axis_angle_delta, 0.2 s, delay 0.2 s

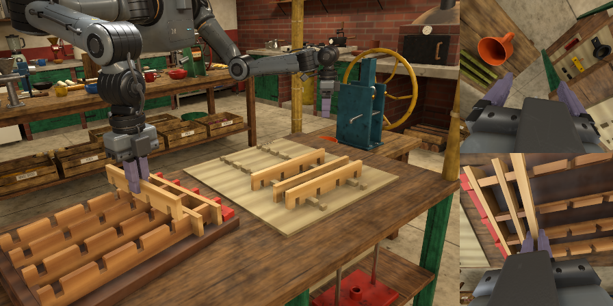R 264 -685 114, 0 1 -100, -46 -89 -1, 11. L 607 117 68, 0 0 -100, 0 -100 0, 94. Base. Camera 661 -1262 435, -29 88 -36, 95 29 -6

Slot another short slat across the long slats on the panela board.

right position: -0.3 -0.7 -0.1; rotation: -0.67 0.52 -0.52 0.4; gripper: 0.0
left position: 0.0 0.1 0.0
base: 0.0 0.0 0.0
